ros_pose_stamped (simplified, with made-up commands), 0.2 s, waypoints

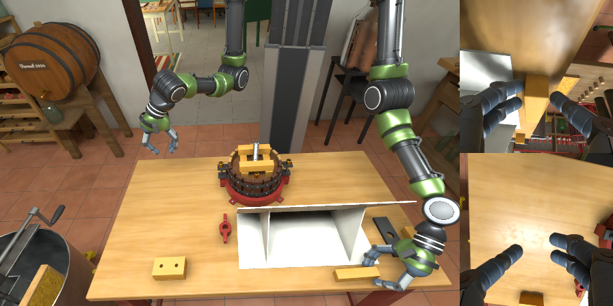R 441 -399 202, 0 0 -100, -51 86 0, 32, tips 0 -25 146, 12 24 146, -12 24 147. L 634 300 28, 16 -55 -82, 96 28 0, 31, tips 0 25 146, 12 -23 147, -12 -24 147. Base. Camera 959 -18 730, -70 -19 -68, -23 97 -3
right_pose: {position: {x: 0.4407, y: -0.3988, z: 0.2015}, orientation: {x: 0.266, y: -0.964, z: -0.001, w: 0.000}}
right_gripper: {position: 0.0316}
right_thumb: {thumb_x: 0.0000, thumb_y: -0.0249, thumb_z: 0.1456}
right_index: {index_x: 0.0115, index_y: 0.0237, index_z: 0.1463}
right_middle: {middle_x: -0.0115, middle_y: 0.0239, middle_z: 0.1466}
left_pose: {position: {x: 0.6341, y: 0.3003, z: 0.0276}, orientation: {x: 0.572, y: 0.763, z: -0.180, w: 0.241}}
left_gripper: {position: 0.0315}
left_thumb: {thumb_x: 0.0000, thumb_y: 0.0248, thumb_z: 0.1456}
left_index: {index_x: 0.0115, index_y: -0.0234, index_z: 0.1468}
left_middle: {middle_x: -0.0115, middle_y: -0.0242, middle_z: 0.1465}
base: {forward: 0.0000, left: 0.0000, turn_left: 0.000}

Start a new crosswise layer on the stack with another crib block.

right_pose: {position: {x: 0.4404, y: -0.3989, z: 0.2016}, orientation: {x: 0.266, y: -0.964, z: -0.002, w: 0.001}}
right_gripper: {position: 0.0312}
right_thumb: {thumb_x: 0.0000, thumb_y: -0.0245, thumb_z: 0.1454}
right_index: {index_x: 0.0115, index_y: 0.0237, index_z: 0.1462}
right_middle: {middle_x: -0.0115, middle_y: 0.0240, middle_z: 0.1465}
left_pose: {position: {x: 0.6340, y: 0.2981, z: 0.0242}, orientation: {x: 0.572, y: 0.763, z: -0.180, w: 0.241}}
left_gripper: {position: 0.0230}
left_thumb: {thumb_x: 0.0000, thumb_y: 0.0198, thumb_z: 0.1456}
left_index: {index_x: 0.0115, index_y: -0.0184, index_z: 0.1468}
left_middle: {middle_x: -0.0115, middle_y: -0.0192, middle_z: 0.1465}
base: {forward: 0.0000, left: -0.0002, turn_left: 0.000}
